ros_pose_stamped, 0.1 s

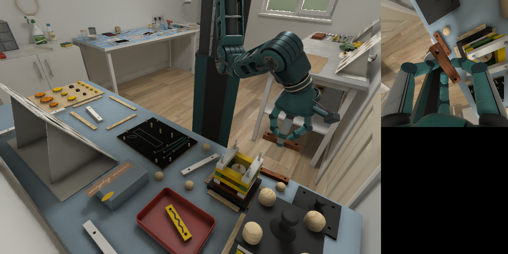R 414 243 159, 0 1 -100, 15 -99 0, 25, tips 0 -20 152, 20 12 153, -17 10 151. Base. Camera 900 75 501, -80 -16 -58, -23 97 3
pose: {position: {x: 0.4139, y: 0.2426, z: 0.1589}, orientation: {x: -0.997, y: -0.074, z: -0.001, w: 0.003}}
gripper: {position: 0.0252}
thumb: {thumb_x: 0.0000, thumb_y: -0.0197, thumb_z: 0.1516}
index: {index_x: 0.0199, index_y: 0.0115, index_z: 0.1528}
middle: {middle_x: -0.0173, middle_y: 0.0100, middle_z: 0.1514}
base: {forward: 0.0000, left: 0.0000, turn_left: 0.000}

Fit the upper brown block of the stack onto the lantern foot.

pose: {position: {x: 0.4266, y: 0.2067, z: 0.1948}, orientation: {x: -0.998, y: -0.061, z: 0.002, w: 0.000}}
gripper: {position: 0.0103}
thumb: {thumb_x: 0.0000, thumb_y: -0.0171, thumb_z: 0.1505}
index: {index_x: 0.0139, index_y: 0.0075, index_z: 0.1504}
middle: {middle_x: -0.0147, middle_y: 0.0082, middle_z: 0.1504}
base: {forward: 0.0002, left: 0.0000, turn_left: 0.000}
